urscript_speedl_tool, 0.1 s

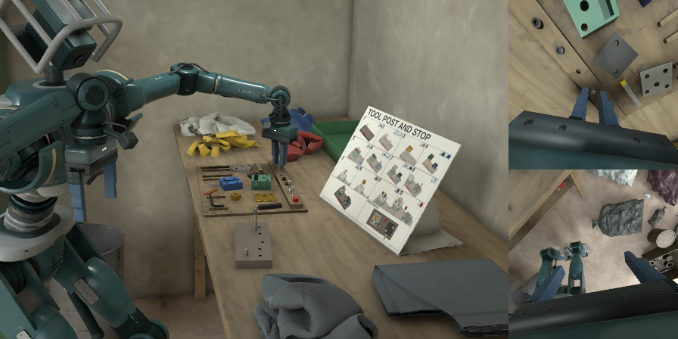R -290 460 1147, 0 100 0, -25 0 -97, 110. L 82 664 2018, 0 100 1, -74 0 67, 19. Base. Camera 1519, 0 32 95, 100 0 0

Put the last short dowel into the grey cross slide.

speedl(in_tool([0.000, 0.000, 0.000, 0.00, 0.00, 0.00]), a=5) # right
rq_move(0) # right
speedl(in_tool([0.000, 0.000, 0.027, 0.01, -0.01, 0.03]), a=5) # left
rq_move(210) # left
set_base([0.000, 0.000, 0.00])
